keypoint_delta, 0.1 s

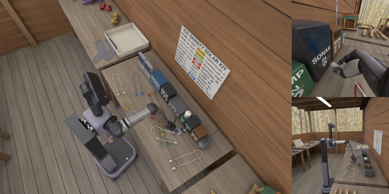R 350 1489 546, 60 72 35, 50 0 -87, 1, tips 14 30 104, 13 50 105, 5 37 53, -9 36 47. Base. Camera 2340, 1 86 52, 100 -1 0

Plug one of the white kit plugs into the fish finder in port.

R503501496497498504494498513t503525488i505474487m500500500r500500500 B500500500
